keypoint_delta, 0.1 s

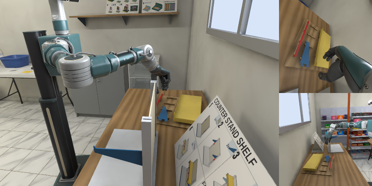R 103 334 812, 17 96 -22, 65 6 75, 47, tips 15 15 125, 24 78 125, 6 78 125, -10 40 66, -21 39 59. Base. Camera 541, -1 40 92, 100 3 0

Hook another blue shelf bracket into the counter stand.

R529521517491504511500499489t500500500i500499500m500500500l500500500 B500500500
